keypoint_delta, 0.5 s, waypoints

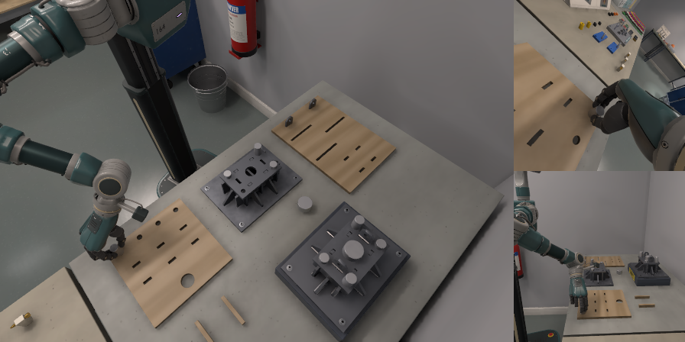R -383 751 240, -1 100 -3, -60 -3 -80, 14, tips 15 30 124, 24 59 125, 6 60 125, -10 40 63, -21 39 57. Base. Camera 1641, -2 84 53, 100 2 0

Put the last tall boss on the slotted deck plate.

R542467519491500489508501512t502515495i498492497m500493497r500501495l500501496
